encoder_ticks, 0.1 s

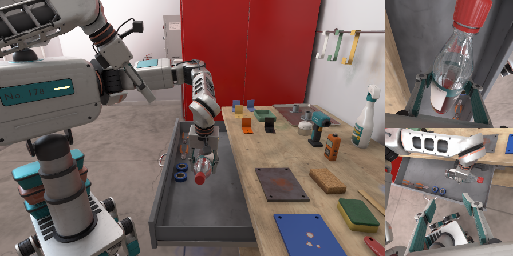R joints 111 -4 -74 78 -98 90 -8, 434 222 492, 0 54 -84, 93 -30 -20, 68. L joints 98 51 -105 97 -124 115 -46, 513 388 179, -19 16 -97, -79 -62 5, 66. Torso joints 300. Camera 1025 -132 650, -68 62 -39, 68 73 -3
3308,2006,1211,2935,938,3068,1960,68,3162,2633,850,3147,636,3359,1523,66,300

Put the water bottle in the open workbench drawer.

3308,2005,1211,2936,938,3067,1962,68,3122,2539,802,3039,592,3383,1574,58,300
